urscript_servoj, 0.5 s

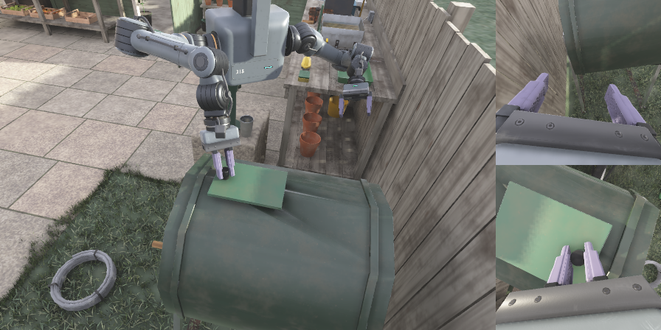R joints 128 46 -121 91 -68 7 -44, 624 -333 1087, 44 -2 -90, -4 -100 0, 23. L joints -20 59 36 142 -61 -10 -115, 430 291 1029, 72 -45 -52, -66 -68 -32, 94. Torso joints 353. Base. Camera 1162 -522 1641, -66 32 -68, 40 92 4
servoj([2.2290, 0.8098, -2.1101, 1.5961, -1.1893, 0.1185, -0.7663]) # right
rq_move(194) # right
servoj([-0.3574, 1.0334, 0.6349, 2.4814, -1.0626, -0.1780, -2.0133]) # left
rq_move(0) # left
set_torso([0.353])
set_base([0.000, 0.000, 0.0000])

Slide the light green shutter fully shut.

servoj([2.3347, 0.8317, -2.0576, 1.6367, -1.2813, 0.1318, -0.7437]) # right
rq_move(0) # right
servoj([-0.3589, 1.0317, 0.6356, 2.4836, -1.0632, -0.1788, -2.0126]) # left
set_base([0.000, 0.000, -0.0007])
